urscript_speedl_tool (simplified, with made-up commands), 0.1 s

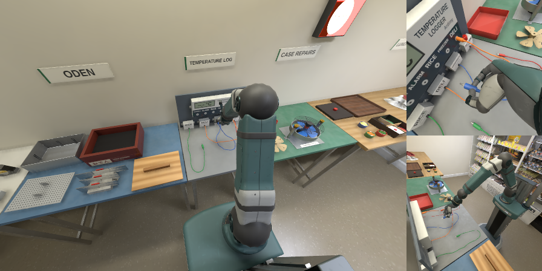R 96 628 691, -61 69 40, 80 51 32, 2, tips 17 33 107, 18 55 110, 6 45 63. Base. Camera 794, 0 74 68, 100 0 0

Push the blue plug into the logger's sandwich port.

speedl(in_tool([-0.003, -0.150, 0.129, 0.11, -0.01, 0.60]), a=5)
rq_move(255)
set_thumb([0.000, 0.000, 0.000])
set_index([0.000, 0.000, 0.000])
set_middle([0.000, 0.000, 0.000])
set_base([0.000, 0.000, 0.00])
